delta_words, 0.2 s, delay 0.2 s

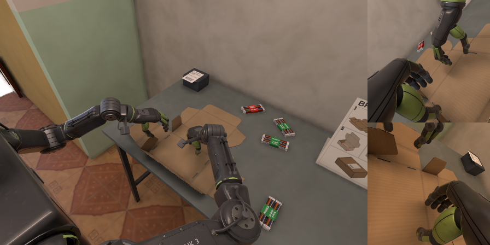R 45 696 570, 0 100 5, -35 -5 94, 45, tips 15 17 124, 21 77 125, 4 78 125, -12 78 122, -28 80 109. L -103 637 602, 25 96 10, -89 27 -36, 44, tips 15 -17 125, 21 -76 125, 4 -76 125, -12 -77 122, -28 -79 110. Base. Camera 759, 0 70 72, 100 0 0

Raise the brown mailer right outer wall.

R right 78 up 3 near 80 tipaway 12 cw 27 tipleft 1 close 10t500505500i500494499m500494500r500493500l500495500 L right 94 down 25 near 56 cw 24 tipleft 9 open 7t500503500i500497500m500497500r500496500l500497500 B500500500
